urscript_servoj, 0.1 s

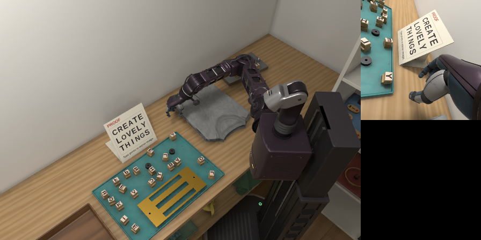R joints 31 83 -30 125 67 -62 37, 433 -294 113, 0 6 -100, 99 12 0, 22, tips 13 16 105, 13 63 106, 5 36 62, -9 33 55, -18 33 50. Torso joints 593. Base. Camera 384 696 1246, 1 -65 -76, -100 -3 1
servoj([0.5369, 1.4480, -0.5187, 2.1879, 1.1712, -1.0777, 0.6482])
rq_move(187)
set_thumb([0.013, 0.016, 0.105])
set_index([0.013, 0.063, 0.106])
set_middle([0.005, 0.036, 0.062])
set_ring([-0.009, 0.033, 0.055])
set_little([-0.018, 0.033, 0.050])
set_torso([0.593])
set_base([0.000, 0.000, 0.0000])

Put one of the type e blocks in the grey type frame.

servoj([0.7373, 1.2133, -0.6086, 2.0657, 1.2493, -1.1987, 0.3153])
set_index([0.013, 0.064, 0.105])
set_little([-0.017, 0.033, 0.049])
set_base([0.000, 0.000, -0.0001])
